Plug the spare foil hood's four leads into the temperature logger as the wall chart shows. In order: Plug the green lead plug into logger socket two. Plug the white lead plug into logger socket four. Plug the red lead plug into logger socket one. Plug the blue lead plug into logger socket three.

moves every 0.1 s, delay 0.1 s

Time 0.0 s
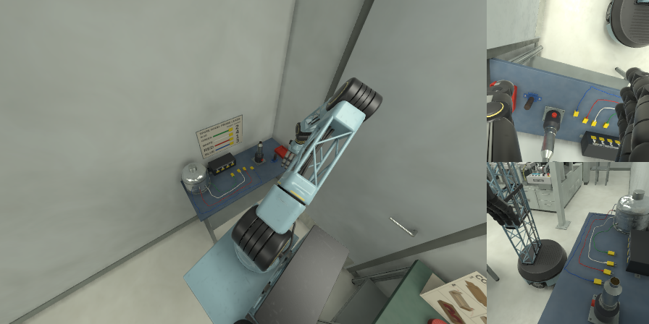C549 R586724446499600501431500428152t500408676i530590678m500590678r470590678e581569368

hold
Ri500503499r500503499
Ri500513494r500513494
Ri500520490r500520490
Ri500528482r500528482
Ri500522485r500522485
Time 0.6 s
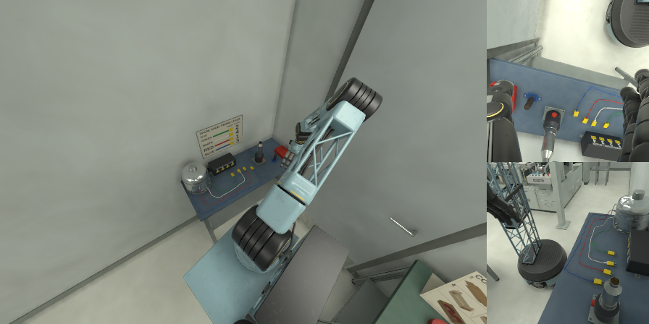C549 R586724446499600501431500428152t500408676i530605672m500590678r470605672e581569368

Ri500515489r500515489
Ri500508494r500508494
hold
hold
R495503501t500504500m500497500
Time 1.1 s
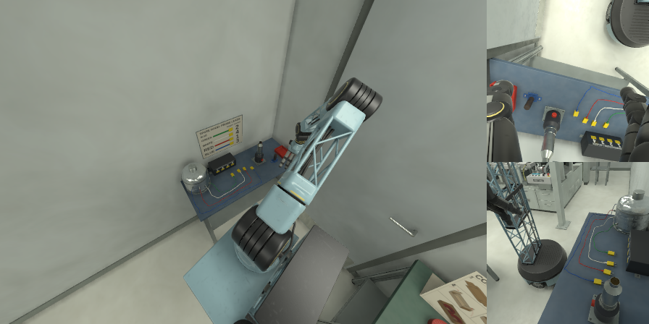C549 R586724446499600501431500428152t500407676i530624658m500590678r470624658e581569368

R487507503t500507500m500493500
R472515506t500510500m500490500
R459522509501499500500t500511500m500489500
R450527510t500510499m500490499
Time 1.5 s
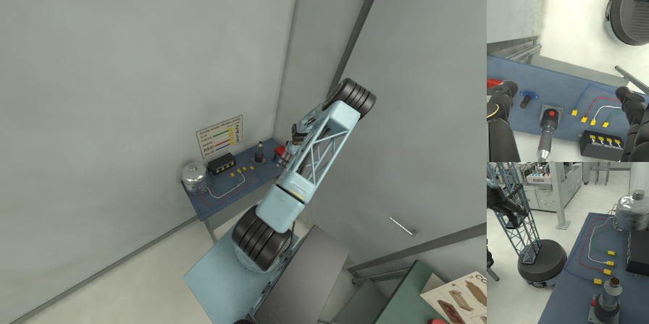C549 R578728448499600501431500428142t500416676i530624658m500581679r470624658e579570371

R448528511501499500500t500508499m500490499
R446528511500499501500t500507499m500489499
R446529511501498501500t500506500m500489500
R446529511t500507500m500489500
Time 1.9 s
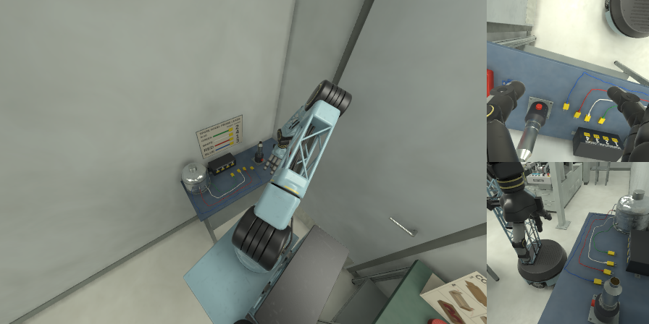C549 R557739453498600501432500427119t500425676i530624658m500568678r470624658e568576382

R446529511t500507500m500489500
R446528511501499501500t500508500m500488500
R447529511t500509500m500488500
R447529511501499501500t500509500m500488500
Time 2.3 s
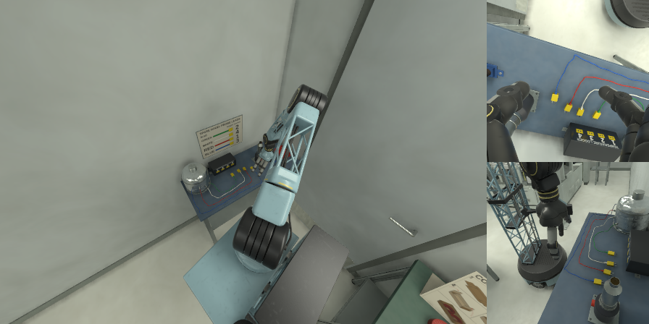C549 R536751457497600502433500426099t500433676i530624658m500555678r470624658e556584393

R446529512501498500500t500509500m500488500
R445529511501498500500t500509500m500488500
R446529511t500509500m500488500
R447529511501499501500t500509500m500488500
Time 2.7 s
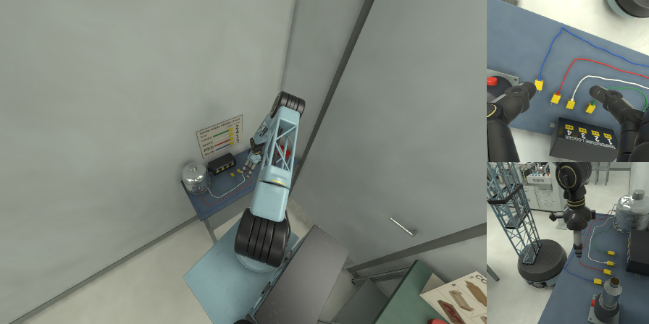C549 R514763462497600502434500425075t500442676i530624658m500541678r470624658e541594402

R446529511t500510500m500489500
R446529511502499501500t500511500m500495500
R446528511t500512500m500496500
R447528511502499501500t500512500
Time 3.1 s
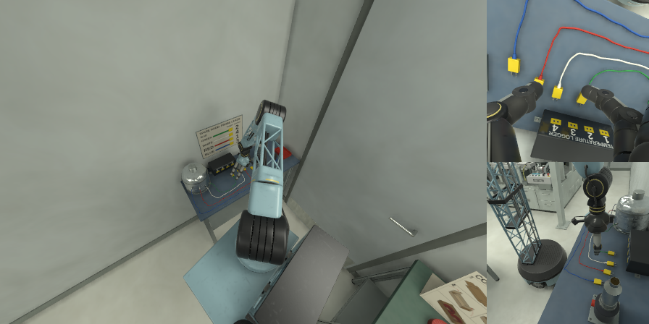C549 R493775466496600503435500424054t500453676i530624658m500530678r470624658e525606408

R448528510t500512500
R456524509501499501500t500504500
R467518506501499500500t500506498i500499500m500489497r500499500
R482509504t500502500i500501499m500500501r500501499
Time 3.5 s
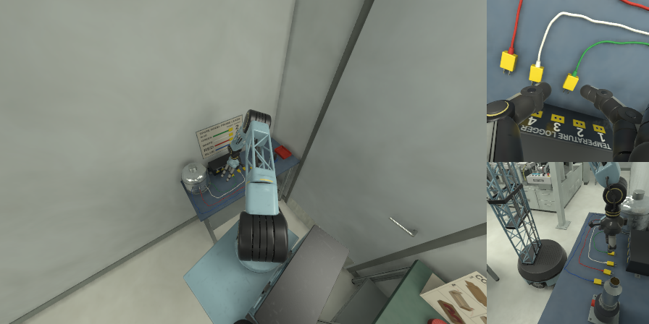C549 R474785470495600504436500423041t500464676i530624658m500528678r470624658e511619411

Rt500505500m500502501
hold
Rt500505499i500502498m500493498r500502498
R500500500t500502500i500503497m500501500r500503497
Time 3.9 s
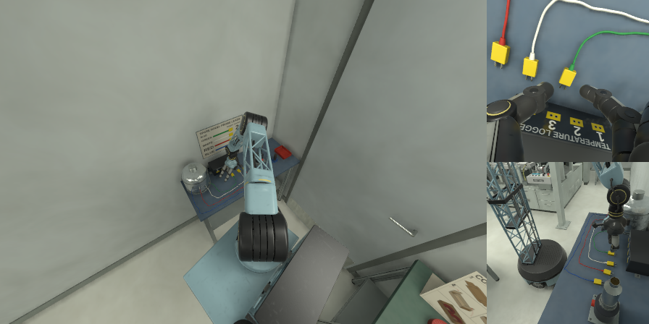C549 R470787471495600505436500423037t500468676i530622659m500528678r470622659e507622412

R499502499
R499506499i500505496r500505496
R499511498500501500500
R499518498i500503497r500503497
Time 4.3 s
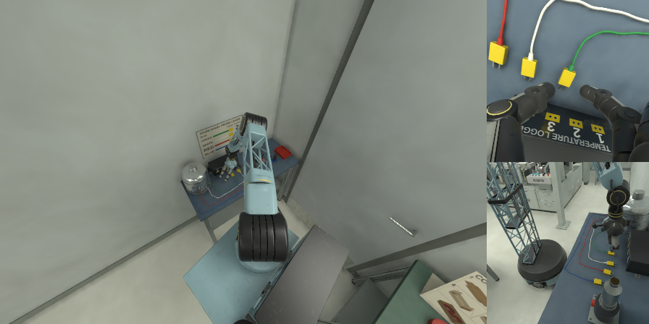C549 R470789471495600504436500423035t500469676i530623658m500528678r470623658e507623412

R499523498500501500500
R499522498500501500500
R500517500
R500511500
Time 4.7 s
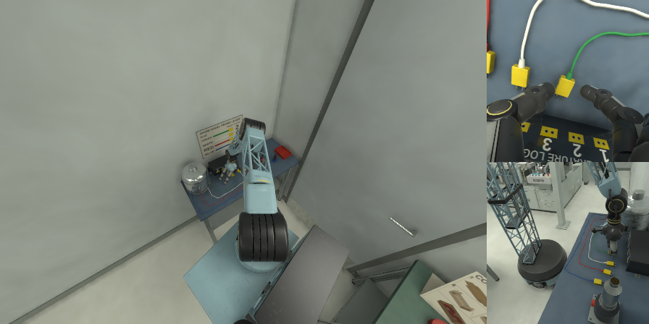C549 R470797470495600504435500424036t500469676i530625657m500528678r470625657e505631412

R500506500
R500502500
hold
hold
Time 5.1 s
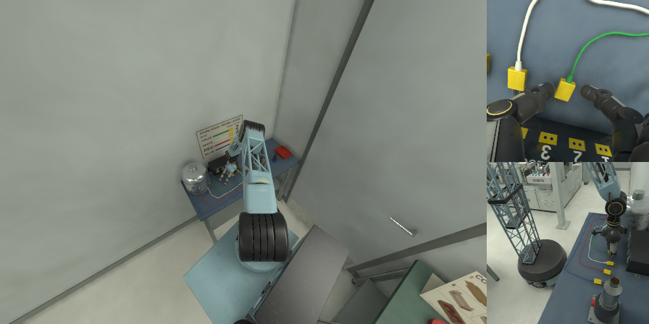C549 R470799470495600504435500424036t500469676i530625657m500528678r470625657e505634412

hold
R500501500
hold
R500502500
R500502500
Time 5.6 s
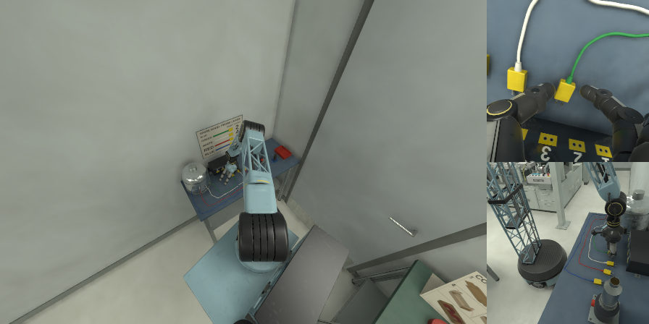C549 R470800470495600504435500424036t500469676i530625657m500528678r470625657e505634412

hold
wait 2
R500500500
R500501500
R500502500
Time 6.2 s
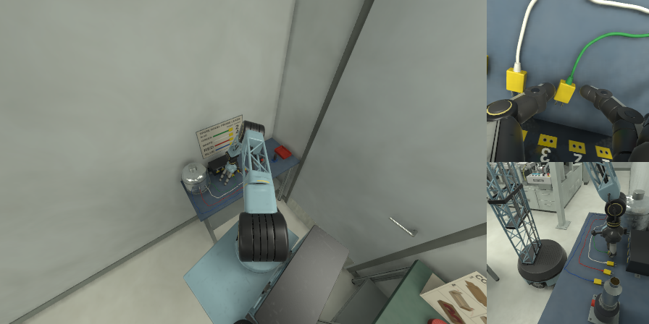C549 R470800470495600505435500424036t500469676i530625657m500528678r470625657e505634412

R500502500
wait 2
R500502500
hold
R500503500
R500504500
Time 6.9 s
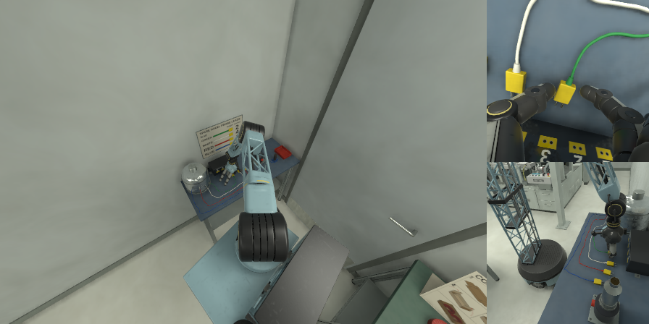C549 R470801471495600504435500424036t500469676i530625657m500528678r470625657e505635412

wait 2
R500503499
R500502499t500501500m500499500
Rt500504500m500496500
R500501500
Rt500505500m500496500
Rt500504500m500496500
